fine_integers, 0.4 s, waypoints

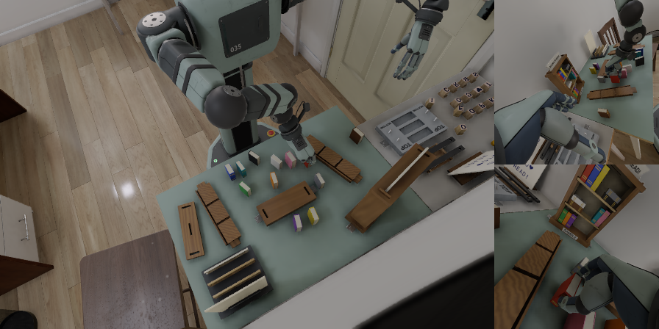R 407 55 57, 0 20 -98, 100 1 0, 24, tips 13 13 105, 12 61 105, 5 38 53, -8 36 47. L 354 374 257, -18 -25 -95, -82 57 0, 81, tips 13 10 103, 18 -89 104, 3 -89 105, -11 -90 102. Base. Camera 744 -269 891, -44 14 -89, 47 88 -9
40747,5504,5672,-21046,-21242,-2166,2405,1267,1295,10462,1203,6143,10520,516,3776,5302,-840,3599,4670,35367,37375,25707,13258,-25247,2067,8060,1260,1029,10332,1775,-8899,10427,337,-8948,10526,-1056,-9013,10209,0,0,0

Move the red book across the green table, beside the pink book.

40865,5599,5414,-21060,-21191,-2217,935,1372,2747,10248,1385,4774,10242,517,3778,5293,-835,3510,4747,35370,37422,25678,13358,-25162,1916,8060,1259,1028,10332,1776,-8899,10427,337,-8949,10526,-1057,-9013,10209,6,-93,-4
